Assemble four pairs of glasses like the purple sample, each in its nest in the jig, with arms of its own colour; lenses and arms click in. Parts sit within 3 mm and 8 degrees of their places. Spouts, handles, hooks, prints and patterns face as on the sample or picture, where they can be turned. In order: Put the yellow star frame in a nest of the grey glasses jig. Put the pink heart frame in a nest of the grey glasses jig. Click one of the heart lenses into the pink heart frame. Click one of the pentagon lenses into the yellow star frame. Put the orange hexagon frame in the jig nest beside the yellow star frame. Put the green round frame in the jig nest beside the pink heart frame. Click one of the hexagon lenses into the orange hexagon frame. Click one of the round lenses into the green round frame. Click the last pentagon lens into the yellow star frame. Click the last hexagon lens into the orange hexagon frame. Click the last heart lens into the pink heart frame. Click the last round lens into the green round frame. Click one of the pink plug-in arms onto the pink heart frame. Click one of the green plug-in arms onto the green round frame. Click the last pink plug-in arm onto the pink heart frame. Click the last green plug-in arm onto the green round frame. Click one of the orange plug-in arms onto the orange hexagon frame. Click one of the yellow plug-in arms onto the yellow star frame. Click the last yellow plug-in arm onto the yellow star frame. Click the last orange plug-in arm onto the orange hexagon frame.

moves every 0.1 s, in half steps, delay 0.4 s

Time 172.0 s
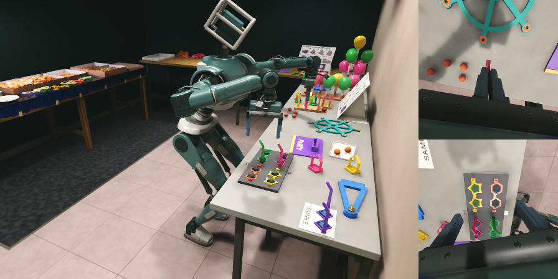C524 R547607502500600499402500520100e475574495 L638622654499600501459501409005e608581718

L449502402e532502412
L451502401e528500405
L450504399e522498399
L449508402500502500500
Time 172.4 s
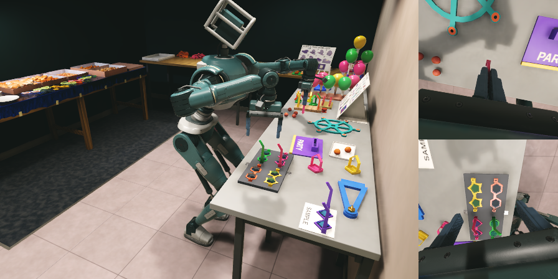C524 R547607502500600499402500520100e475574495 L627621633500600502458501409005e617582702

L450508404
L449512402
L449516402497502499500
L450518404
